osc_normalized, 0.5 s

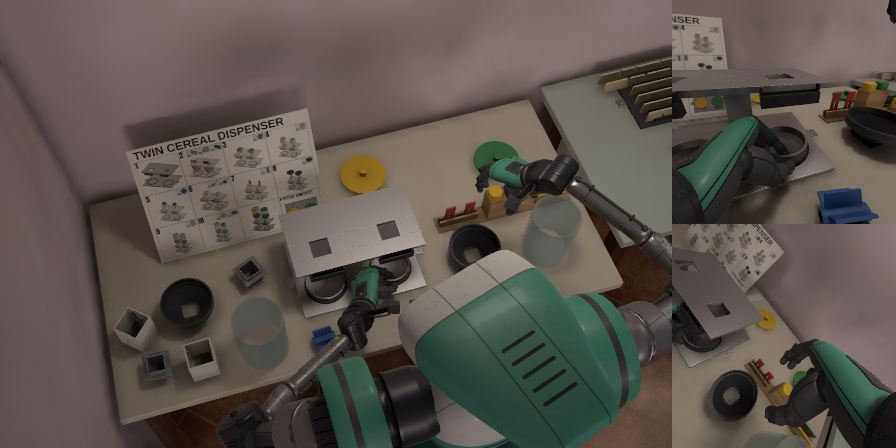R 474 -252 1000, 0 3 -100, 92 39 1, 66, tips 15 7 125, 24 88 126, 6 89 126, -10 41 66, -22 39 59. L 444 -14 786, 19 -66 -73, -97 -1 -24, 0, tips 16 -38 124, 16 -55 126, 6 -45 63, -10 -43 56, -22 -42 50. Base. Camera -319 304 2464, 49 -12 -86, -27 -96 -2

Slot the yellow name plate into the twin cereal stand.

[0.161, -0.307, -0.146, 0.085, -0.027, -0.150, 0.48, 0.000, 0.096, 0.000, 0.000, -0.117, 0.001, 0.000, -0.122, 0.001, 0.000, 0.000, 0.000, 0.000, 0.000, 0.000, -0.099, 0.067, 0.088, 0.000, 0.000, 0.000, 0.84, -0.001, 0.044, 0.000, -0.007, -0.044, -0.004, 0.000, 0.008, 0.056, 0.001, 0.018, 0.043, -0.004, 0.012, 0.033, 0.000, 0.000, 0.000]
